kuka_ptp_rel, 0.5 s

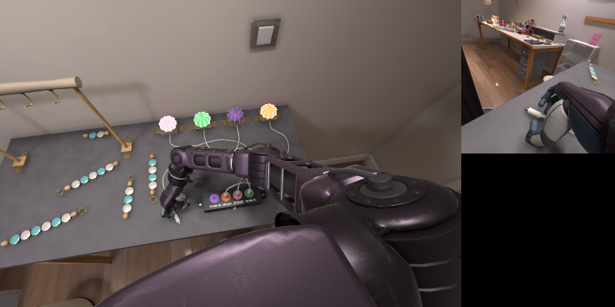R joints 36 9 -71 59 88 -69 -58, 322 63 831, -45 -7 -89, -16 99 0, 16, tips 14 20 91, 14 59 91, 5 36 62, -8 33 55, -18 33 50. Torso joints 829. Base. Head -24 62. Camera 110 -28 1531, 43 -19 -88, -40 -91 0

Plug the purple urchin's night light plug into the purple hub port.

PTP_REL {A1 -0.42, A2 -1.66, A3 -0.07, A4 -2.72, A5 -0.25, A6 0.66, A7 -1.34}
GRIP(15.4)
